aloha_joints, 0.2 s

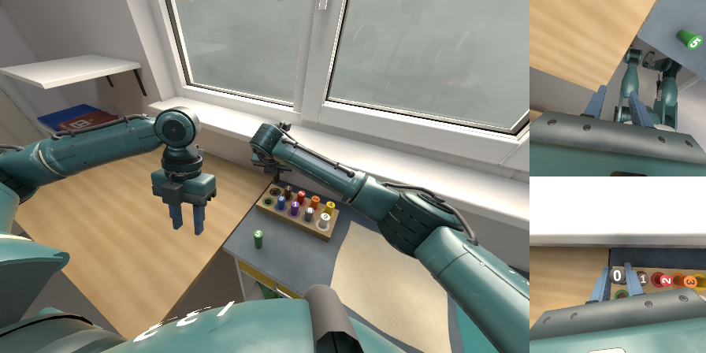R joints 70 -8 -73 67 31 -87 69, 576 107 913, 57 -1 -82, -1 -100 1, 25. L joints 72 62 -68 127 104 -108 67, 292 241 952, -32 1 -95, 0 -100 -1, 41. Torso joints 367. Base. Head 15 42. Camera 110 22 1302, 72 19 -67, 26 -97 0
[1.255, 1.079, -1.184, 2.212, 1.820, -1.889, 1.172, 0.37, 1.229, -0.147, -1.283, 1.161, 0.547, -1.518, 1.197, 0.22, 0.367, 0.000, 0.000, 0.000, 0.262, 0.732]

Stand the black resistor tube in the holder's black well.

[1.255, 1.080, -1.183, 2.212, 1.820, -1.888, 1.171, 0.37, 1.185, -0.153, -1.305, 1.120, 0.513, -1.453, 1.201, 0.18, 0.367, 0.000, 0.000, 0.000, 0.262, 0.732]
